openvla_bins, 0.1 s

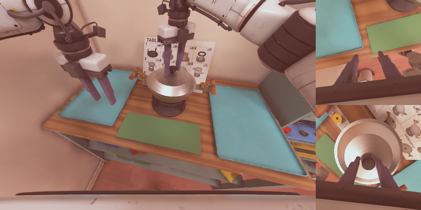R 66 -163 478, 0 64 77, 88 -37 31, 48. L -199 -23 395, 0 64 77, 96 23 -19, 58. Base. Head 0 50. Camera 494, 0 -64 -77

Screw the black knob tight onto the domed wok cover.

128 128 128 128 128 128 17 128 128 128 128 128 128 115 128 128 128 128 128
